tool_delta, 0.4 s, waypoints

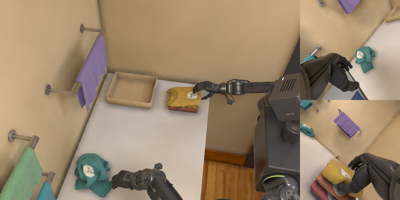R 257 1234 1135, -66 75 9, -74 -67 10, 51, tips 13 7 104, 17 71 106, 3 71 105, -10 71 102, -24 73 92. L -93 1118 567, -12 99 6, 89 14 -44, 40, tips 13 -13 105, 18 -65 106, 3 -66 106, -11 -66 102, -23 -68 92. Base. Camera 2121, 0 75 67, 100 0 0

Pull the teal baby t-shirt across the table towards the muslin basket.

R501493481508500500501t500500500i500500500m500500500r500500500l500500500 L500500500500500500501t500500500i500500500m500500500r500501500l500500500 B500500500
